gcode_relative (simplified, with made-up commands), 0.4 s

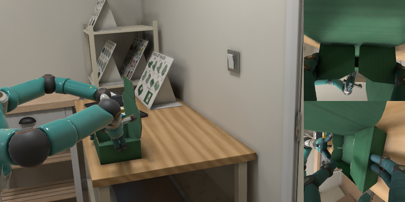R 541 -100 98, 16 76 -63, 19 -65 -74, 72, tips 0 -46 146, 12 43 146, -12 43 147. L 543 107 40, -2 -87 -50, 100 -2 -1, 126, tips 0 87 138, 12 -77 144, -12 -78 143. Base. Camera 390 -1341 539, 22 94 -25, 97 -24 -6

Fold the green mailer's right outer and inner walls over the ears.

T1 G91 G1 X1.8 Y5.7 Z-12.0 A-15.6 B-0.6 C-3.8 S56.3
T1 M100 (thumb) 0.0 5.5 0.0
T1 M100 (index) 0.0 -5.6 -0.1
T1 M100 (middle) 0.0 -6.3 0.0
